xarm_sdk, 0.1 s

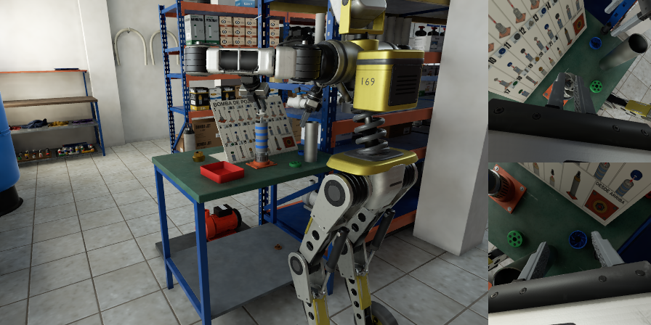R 461 -159 155, 23 28 -93, 77 -64 -1, 68. L 443 90 252, 31 -55 -77, -87 -49 0, 15. Base. Camera -651 853 426, 81 -50 -30, -53 -85 -2
right.set_servo_cartesian([461.5, -158.6, 154.8, -179.6, -21.4, 50.0])
right.set_gripper_position(526)
left.set_servo_cartesian([443.0, 90.1, 251.6, -179.9, -39.3, -60.8])
left.set_gripper_position(117)
base.move(0.0, 0.0, 0.0)

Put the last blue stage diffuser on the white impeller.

right.set_servo_cartesian([463.3, -172.8, 101.9, -179.7, -20.2, 48.3])
left.set_servo_cartesian([443.3, 90.4, 251.3, -179.9, -39.3, -60.7])
left.set_gripper_position(71)
